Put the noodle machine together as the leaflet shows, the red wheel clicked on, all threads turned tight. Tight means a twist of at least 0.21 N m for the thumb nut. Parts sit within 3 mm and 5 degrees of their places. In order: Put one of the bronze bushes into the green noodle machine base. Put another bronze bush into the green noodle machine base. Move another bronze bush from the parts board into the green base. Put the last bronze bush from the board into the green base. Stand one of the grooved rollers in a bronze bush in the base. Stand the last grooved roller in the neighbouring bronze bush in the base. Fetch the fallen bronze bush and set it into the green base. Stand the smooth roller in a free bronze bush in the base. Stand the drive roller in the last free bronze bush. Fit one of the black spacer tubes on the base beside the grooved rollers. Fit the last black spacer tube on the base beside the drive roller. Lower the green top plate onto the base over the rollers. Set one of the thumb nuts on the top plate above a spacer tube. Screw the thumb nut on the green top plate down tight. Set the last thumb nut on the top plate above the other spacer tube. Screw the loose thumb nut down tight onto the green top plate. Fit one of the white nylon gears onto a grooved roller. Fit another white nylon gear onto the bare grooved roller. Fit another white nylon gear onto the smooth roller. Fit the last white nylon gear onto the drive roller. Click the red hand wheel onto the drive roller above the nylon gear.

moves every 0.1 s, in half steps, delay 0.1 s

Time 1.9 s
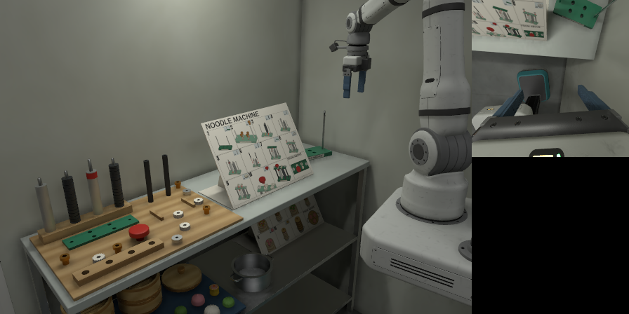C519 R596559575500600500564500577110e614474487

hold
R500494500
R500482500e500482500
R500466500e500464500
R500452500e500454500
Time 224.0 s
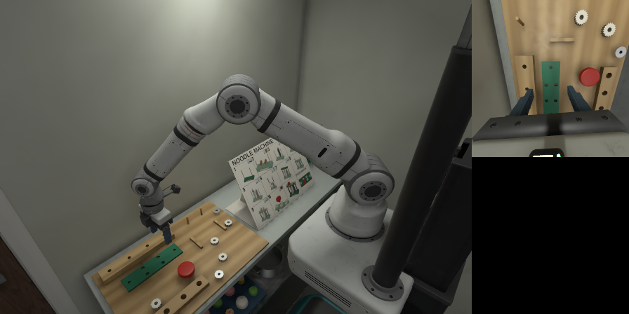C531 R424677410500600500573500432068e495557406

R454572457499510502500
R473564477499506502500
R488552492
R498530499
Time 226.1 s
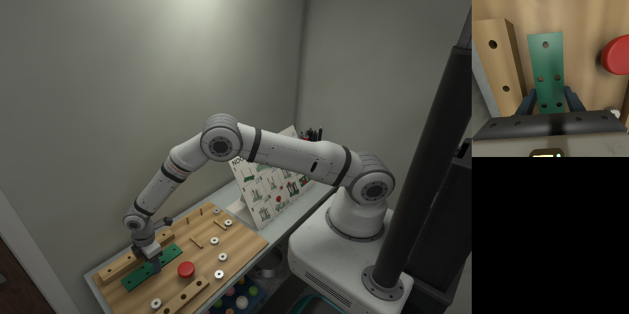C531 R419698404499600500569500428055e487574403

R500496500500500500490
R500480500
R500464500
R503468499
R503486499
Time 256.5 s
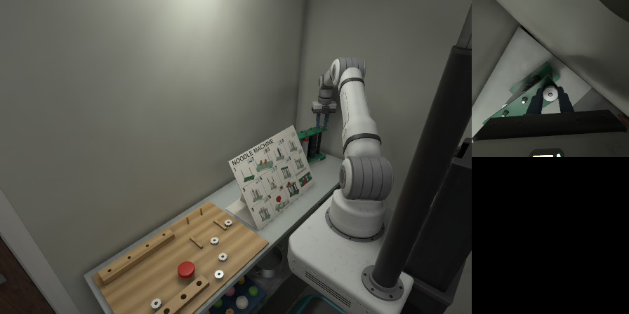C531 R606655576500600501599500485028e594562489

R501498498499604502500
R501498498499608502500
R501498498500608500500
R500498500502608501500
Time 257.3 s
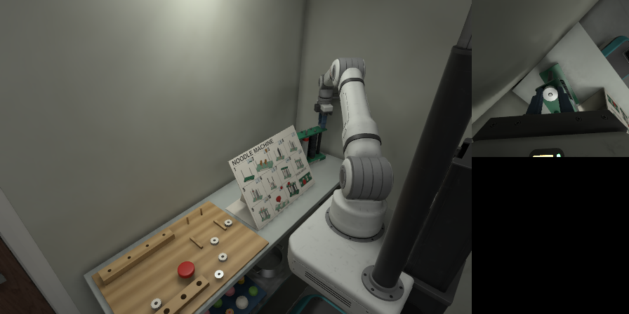C531 R606655576500600501497501400038e594562489

hold
R500500500500494500500
R500500500500456500500
R498500499500416500500
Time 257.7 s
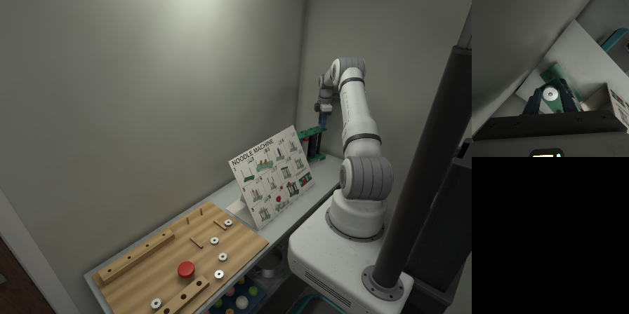C531 R606655576500600501509501400037e594562489

R500500500500396500500
R500500500498392499500
R500500500498392499500
R500500500500392500500
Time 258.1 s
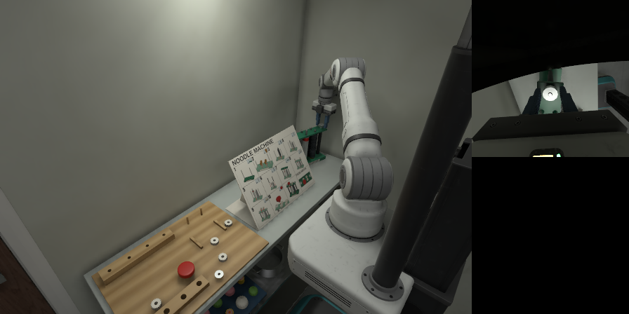C531 R606655576500600500576501435037e594562489

R500500500500392500500
R500500500500400500463
R500500500500436500500
hold
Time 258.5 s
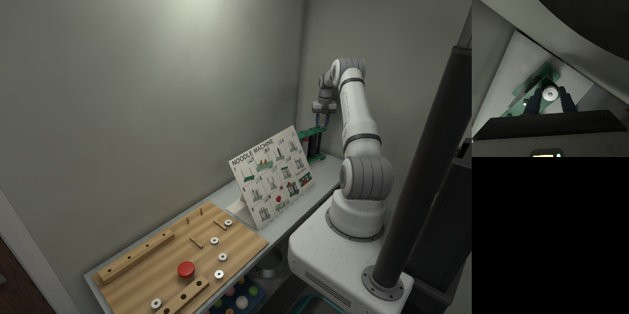C531 R606655576499600501600501495028e594562489

R501498498501496498500
R501498498501506498500
R501498498500544500500
R501498498500584500500
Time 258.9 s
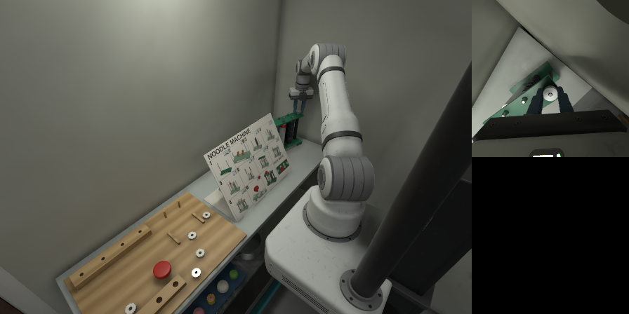C537 R578654539500600501599501483027e572561451

R501498498500604500500
R501498498500608500500
R500498500499608502500
R500498500499608502500
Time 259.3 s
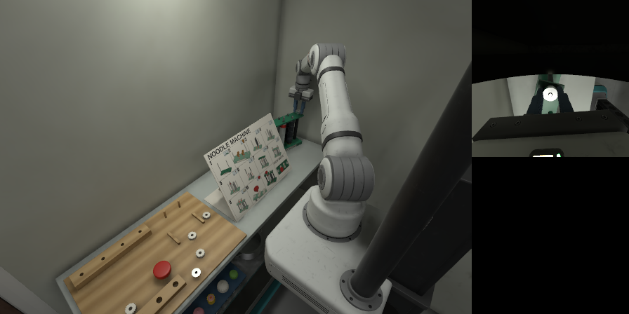C537 R578655538500600500558500419027e572562451

R500498500500608500500
R500498500502602501510
R500498500502564501500
R500498500500524500500
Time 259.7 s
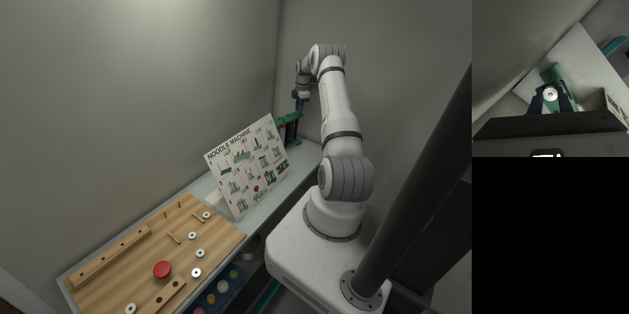C537 R578654538500600501506501400035e572561451

R500500500500504500500
R500502500500494500500
R500500500500456500500
R500500500500416500500
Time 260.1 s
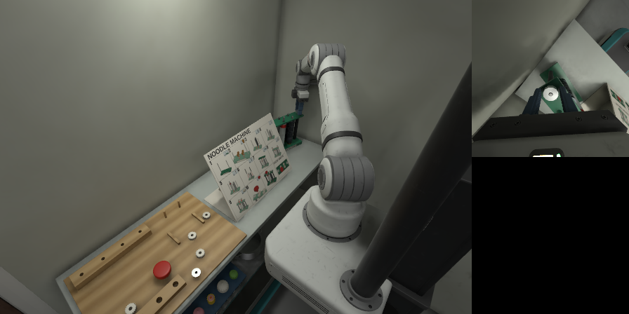C537 R578654539500600501516501401037e572562451

R500500500500396500500
R501500498500392500500
R500500500500392500500
R500500500500392500500
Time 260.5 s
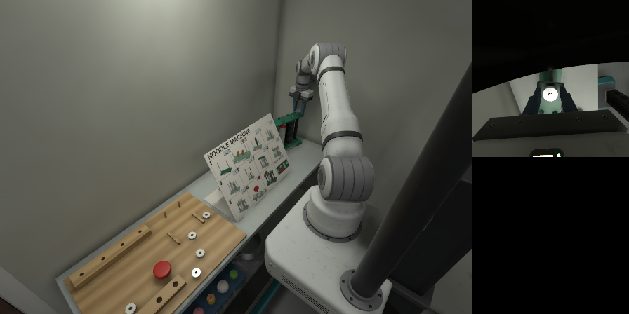C537 R578654538499600501580501440037e572561451

R500500500498392499500
R500498500499400497463
R498498499501436498500
R498500499500474500500
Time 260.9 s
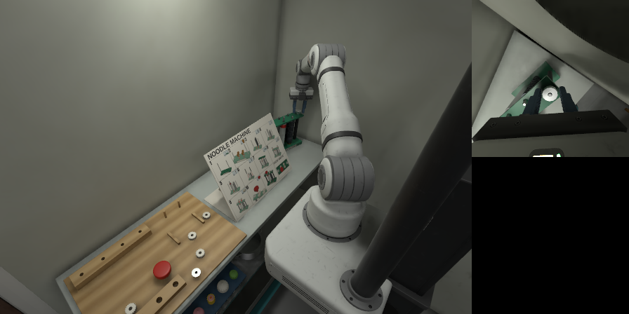C537 R578654539500600501600500503028e572561451

R501500498
R500500500500508500500
R500500500500546500500
R500500500500584500500
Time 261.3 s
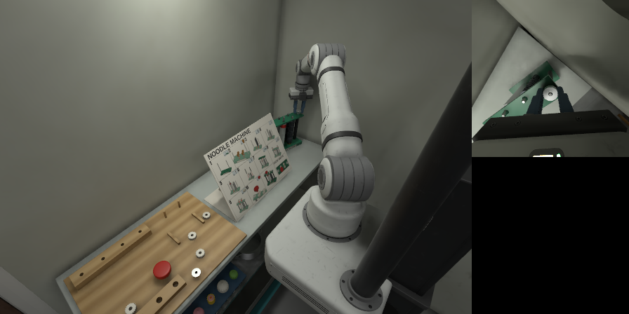C537 R578654538500600501600500491027e572561451

R500500500500604500500
R500500500501608503500
R500500500501608503500
R500500500502608501500
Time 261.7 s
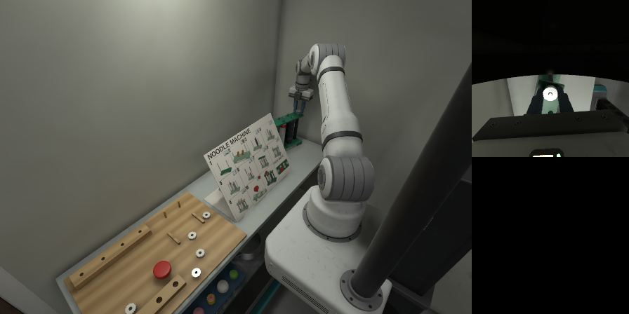C537 R578654538500600500566500425027e572562451

R500500500502608501500
R500500500502600501510
R500500500502564501500
R500500500502526501500
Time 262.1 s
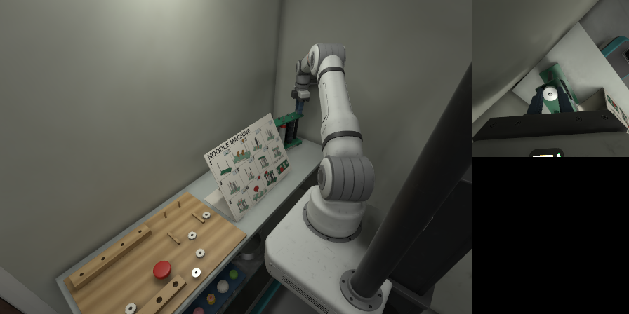C537 R578654538500600500506500400029e572562451

hold
hold
hold
R500500500500456500500
